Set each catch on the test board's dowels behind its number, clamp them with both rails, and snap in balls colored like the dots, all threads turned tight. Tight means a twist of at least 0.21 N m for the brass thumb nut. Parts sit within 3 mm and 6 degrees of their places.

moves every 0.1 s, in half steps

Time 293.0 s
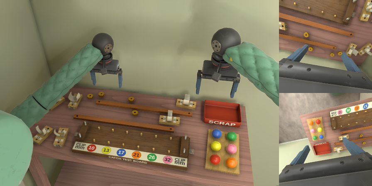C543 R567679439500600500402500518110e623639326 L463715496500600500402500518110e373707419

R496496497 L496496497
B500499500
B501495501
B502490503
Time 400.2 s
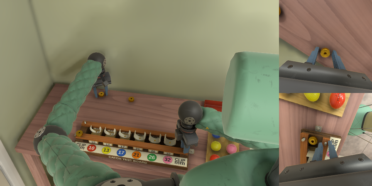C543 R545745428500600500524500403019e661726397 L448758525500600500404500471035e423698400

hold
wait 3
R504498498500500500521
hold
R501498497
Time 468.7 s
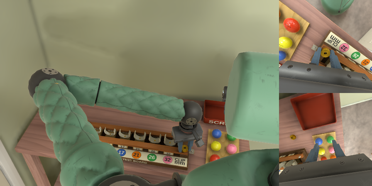C543 R597726459500600500598500480044e706684396 L545746428500600500400500494029e426650419

L498498496500612500500
L498498496500612500500e512466512
L498498496500612500500
L498498496500614500500e520466513
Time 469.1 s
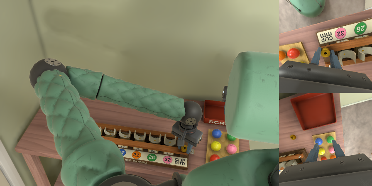C543 R597726459500600500598500480044e706684396 L545746428500600500428500569029e428643422

L498498496500614500500
L498498496500614500500e521468512
L498498496500614500500
L498498496500614500500e523468511
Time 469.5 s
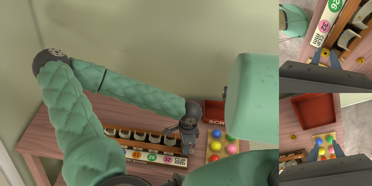C543 R597726459500600500598500480044e706684396 L545746428500600500504500600029e431635424

L498498496500612500500
L498498496500612500500
L498498496500614500500e522474509
L498498496500614500500
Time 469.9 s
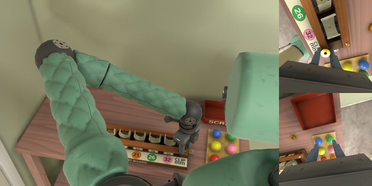C543 R597726459500600500598500480044e706684396 L545746428500600500569500572029e435628426

L498498496500614500500e522472509
L498498496500612500500
L498498496500614500500
L498498496500614500500e521474507
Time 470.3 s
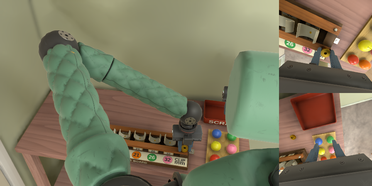C543 R597726459500600500598500480044e706684396 L545746428500600500599500486029e439621427

L498498496500614500500
L498498496500612500500e526476507
L498498496500614500500
L498498496500606500500
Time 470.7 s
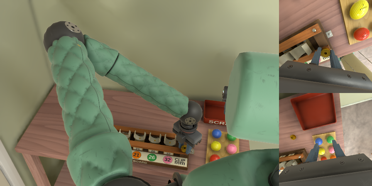C543 R597726459500600500598500480044e706684396 L545746428500600500564500424029e444615428

L498498496500568500500
Le511498504
hold
hold
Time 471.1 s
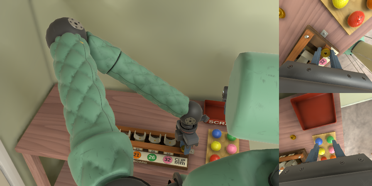C543 R597726459500600500598500480044e706684396 L545746428500600500529500404029e446612428

L498496496500496500510
L498496496500486500508
L496498497500452500500
L497498499500416500500
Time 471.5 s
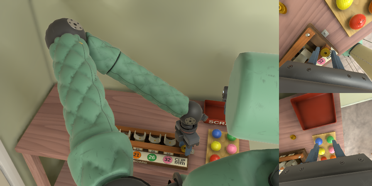C543 R597726459500600500598500480044e706684396 L545746428500600500544500410039e445614428

L499498498500394500500e481532498
L499498498500388500500
L499498498503388501500
L498498496503386501500e483534497
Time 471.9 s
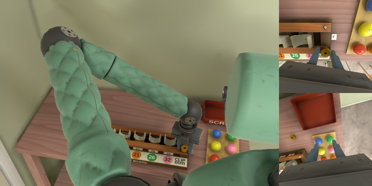C543 R597726459500600500598500480044e706684396 L545746428500600500595500468037e440620427

L498498496500386500500
L499498498500388500500e485536496
L498500496500388500500
L499496498500388500500e487534495
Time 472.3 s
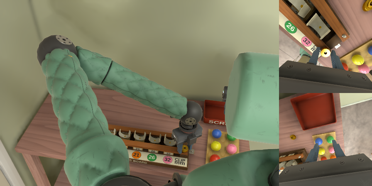C543 R597726459500600500598500480044e706684396 L545746428500600500587500550037e436627426

L496498497500388500500
L499498498500386500500e484538495
L498500496500386500500
L499496498500388500500e490538494
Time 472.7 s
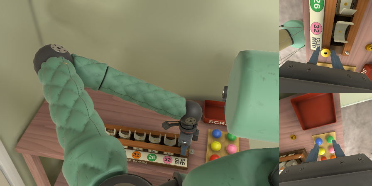C543 R597726459500600500598500480044e706683396 L545746428500600500521500598037e432634424

L498498496500388500500
L499498498501388502500e490538494
L499498498501386502500
L499498498500386500500e489538492
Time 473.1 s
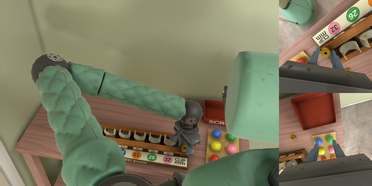C543 R597726459500600500598500480044e706684396 L545746428499600500442500581037e429641422

L498498496502388499500
L496496497502388499500e490540489
L498498496500390500500
L499498498500388500500e493540490
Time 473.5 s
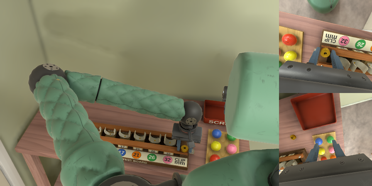C543 R597726459500600500598500480044e706684396 L545745428500600500401500512037e426649420

L499500498500386500500
L499498498500386500500e492542488
L498500496500386500500
L498498496502394499482e492536488
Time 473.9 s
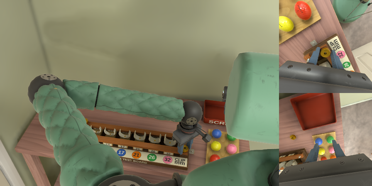C543 R597726459500600500598500480044e706684396 L545746428500600499425499434037e424658417

L497498499502436499500
L499496498500488500500
L499496498500542500500
L498496496500584500500e511470513
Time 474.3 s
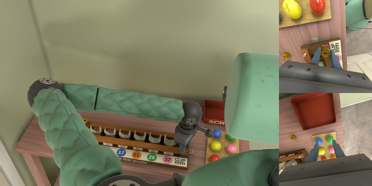C543 R597726459500600500598500480044e706684396 L545746428500600500436500424029e423659417

L498498496500606500500
L498498496500614500500e514462515
L498496496500612500500
L498496496500612500500e513464513
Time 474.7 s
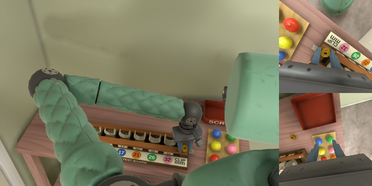C543 R597726459500600500598500480044e706684396 L545746428500600500401500483029e426651420

L498496496500614500500
L498496496500614500500e518464513
L498496496500614500500
L498496496500614500500e517468512
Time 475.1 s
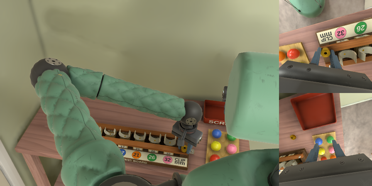C543 R597726459500600500598500480044e706684396 L545746428500600500422500562029e429643422

L498496496500612500500e514466511
L498496496500614500500
L498496496500614500500e519468511
L498496496500614500500
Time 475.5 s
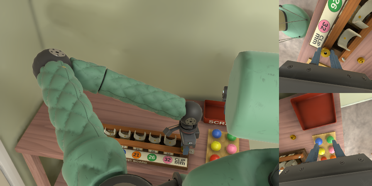C543 R597726459500600500598500480044e706684396 L545746428500600500505500600029e432635424

L498496496500610500500e521468510
L498496496500614500500
L498496496500614500500
L498496496500612500500e520470508
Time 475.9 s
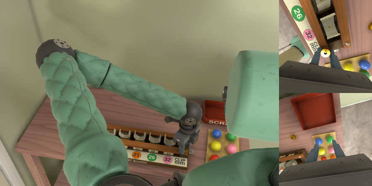C543 R597726459500600500598500480044e706684396 L545746428500600500577500563029e436628426

L498496496500612500500
L498496496500614500500
L498496496500612500500e521474507
L498496496500614500500
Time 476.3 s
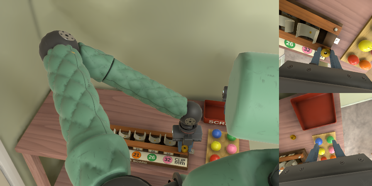C543 R597726459500600500598500480044e706684396 L545746428500600500599500486029e440621427

L498496496500614500500e526476507
L498496496500614500500
L498496496500614500500e523474506
L498496496500604500500
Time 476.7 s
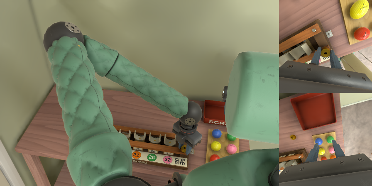C543 R597726459500600500598500480044e706684396 L545746428500600500564500423029e444615428

L498496496500568500500
L498496496500524500500
hold
hold
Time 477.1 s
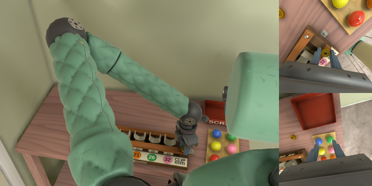C543 R597726459500600500598500480044e706684396 L545746428500600500529500404029e446613428

L498496496500496500510
L498496496500486500508
L498496496500452500500
L498496496500414500500e488526499
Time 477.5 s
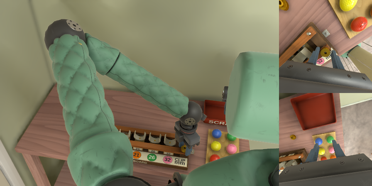C543 R597726459500600500598500480044e706684396 L545746428500600500551500414039e445614428

L497498499500394500500
L497500499500388500500e486536498
L497500499500388500500
L501498497500386500500e483538497
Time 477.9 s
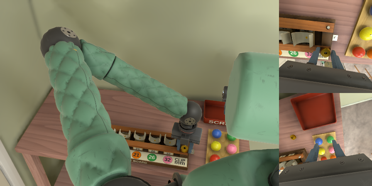C543 R597726459500600500598500480044e706684396 L545746428500600500598500478037e441619427

L498498496500384500500
L499496498500386500500e482534495
L498498496500388500500
L499496498501386502500e489538496
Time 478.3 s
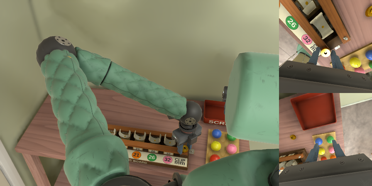C543 R597726459500600500598500480044e706684396 L545746428500600500586500550037e436626426

L498498496501390502500
L499498498500388500500e484534495
L498500496500386500500
L499498498500386500500e486536494
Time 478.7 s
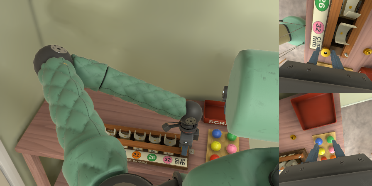C543 R597726459500600500598500480044e706683396 L545746428500600500511501599037e433633424

L498500496500388500500
L497496499502388499500
L497496499500386500500e487536491
L498500496500386500500
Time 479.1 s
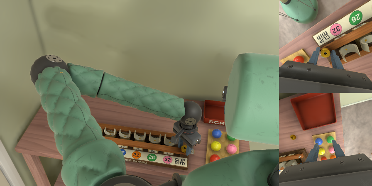C543 R597726459500600500598500480044e706684396 L545746428500600500433500575037e429641422

L499498498500388500500
L498500496500388500500e491540491
L499498498500386500500
L499496498500386500500
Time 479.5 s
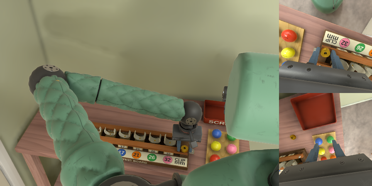C543 R597726459500600500598500480044e706684396 L545746428500600500400500502037e426649420

L498498496500388500500e492542488
L498498496500386500500
L499498498500386500500e495538489
L498498496501396502482
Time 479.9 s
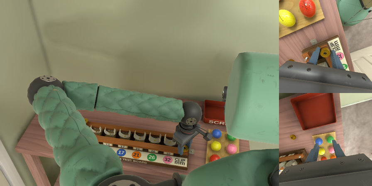C543 R597726459500600500598500480044e706684396 L545746428500600499432500427037e424657417

L499496498503440501500
L498500496500488500500
L498498496500544500500
L498498496500586500500e511472513
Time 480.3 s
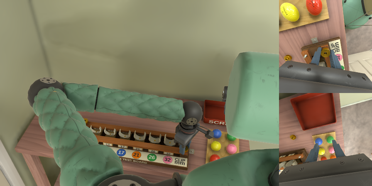C543 R597726459500600500598500480044e706684396 L545746428500600500429500430028e424659417

L498498496500608500500
L498498496500610500500e514462515
L496498497500612500500
L496498497500612500500e513462513
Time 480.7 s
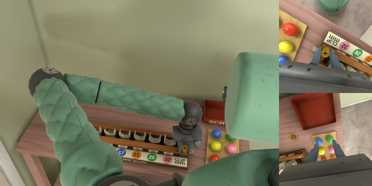C543 R597726459500600500598500480044e706684396 L545746428500600500400500494028e426651420

L498498496500612500500
L499498498500614500500e518466513
L499498498500614500500
L499498498500614500500e520468513
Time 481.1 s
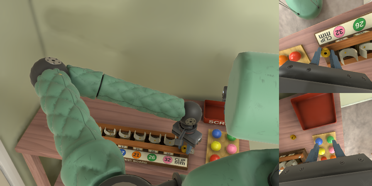C543 R597726459500600500598500480044e706684396 L545746428500600500428500570028e428643422

L499498498500614500500
L498498496500612500500e521468512
L498498496500614500500
L498498496500614500500e523468511
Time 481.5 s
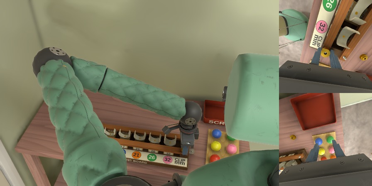C543 R597726459500600500598500480044e706684396 L545746428500600500515500599028e432635424

L498498496500612500500
L500498496500612500500e521472510
L500498496500614500500
L500498496500614500500e525472510
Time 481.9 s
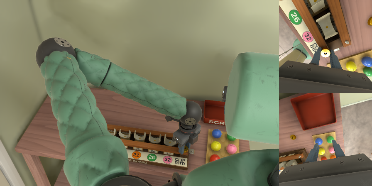C543 R597726459500600500598500480044e706684396 L545746428500600500583500556028e436628426

L498498496500614500500
L498498496500614500500e524474508
L497498495500612500500
L497498495500612500500
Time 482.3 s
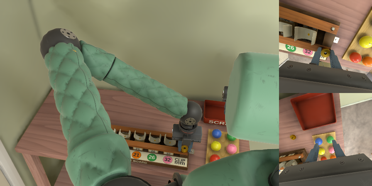C543 R597726459500600500598500480044e706684396 L545746428500600500597500476028e440621427

L497498495500614500500e526476507
L497498495500616500500
L498498496500616500500
L499496498500608500500e523480506
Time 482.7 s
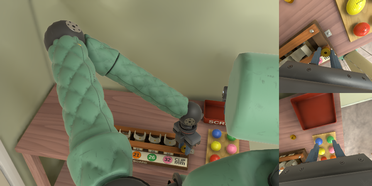C543 R597726459500600500598500480044e706684396 L545746428500600500556500417029e444615428

L499496498500566500500
L501496497500528500500
hold
hold
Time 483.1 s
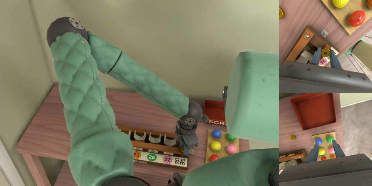C543 R597726459500600500598500480044e706684396 L545746428499600500529500404029e446612428

L498496496499498498510
L498496496499488498508
L498498496500456500500
L499498498500422500500
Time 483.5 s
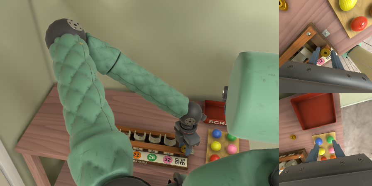C543 R597726459500600500598500480044e706684396 L545746428500600500549500413037e445613428

L499498498500404500500e488530499
L497498499500398500500
L497498499500398500500
L498498496500394500500e487534497
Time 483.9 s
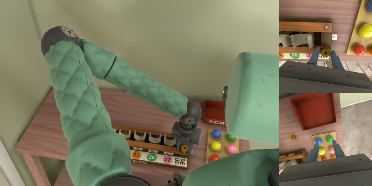C543 R597726459500600500598500480044e706684396 L545746428500600499596500470037e441619427

L498498496501396502500
L499496498501404502482
L499498498502440499500
L498500496502488499500
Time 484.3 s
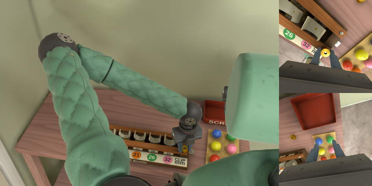C543 R597726459500600500598500480044e706684396 L545746428500600500597500524029e438624426

L498498496500540500500
L498496496500578500500e519480506
L499494498500598500500
L498494496500606500500
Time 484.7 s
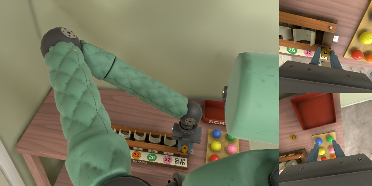C543 R597726459500600500598500480044e706684396 L545746428500600500595500468029e440620427

L499494498500606500500e523474506
L499494498500606500500
L499494498500610500500
L498494496500598500500e518482505
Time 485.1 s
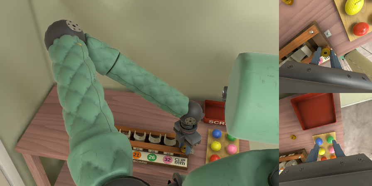C543 R597726459500600500598500480044e706684396 L545746428500600500546500411030e444614428

L498496496500564500500
L498496496
L498496496499506498500
hold
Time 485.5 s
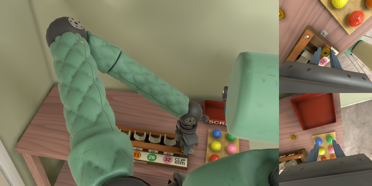C543 R597726459500600500598500480044e706684396 L545746428500600500528500404029e446612428

hold
L498496496500500500511
hold
hold
hold
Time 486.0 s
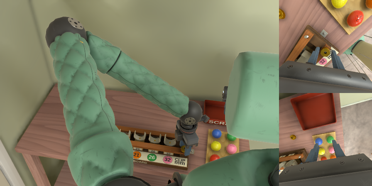C543 R597726459500600500598500480044e706684396 L545745428500600500528500404040e446612428

hold
L497496499
L497492499
L499484498
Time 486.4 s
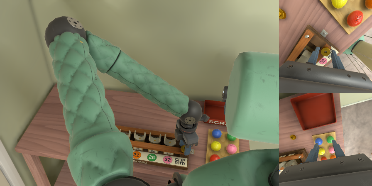C543 R597726459500600500598500480044e706684396 L545745428500600500528500404040e445612428

L498474496
L496456497500494500500
L495442498501484497500e479470486
L486432503499464494500e462468477
